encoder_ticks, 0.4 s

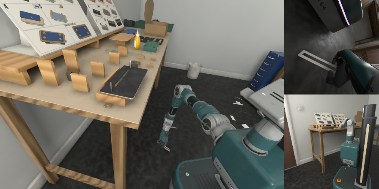R joints 9 88 -94 86 31 43 -27, 171 -438 81, 39 -4 -92, 17 98 3, 14, tips 17 26 107, 18 66 108, 6 46 63, -10 42 56, -22 42 51. Torso joints 114. Base. Camera 533 197 1075, -20 -80 -57, -98 19 8
2150,3045,977,3023,2405,2537,1742,14,17,26,107,18,66,108,6,46,63,-10,42,56,-22,42,51,114,0,0,2048

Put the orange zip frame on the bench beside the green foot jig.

2081,3045,950,3045,2620,2674,1428,0,17,30,105,18,61,106,6,46,62,-10,42,56,-22,42,51,114,0,0,2048
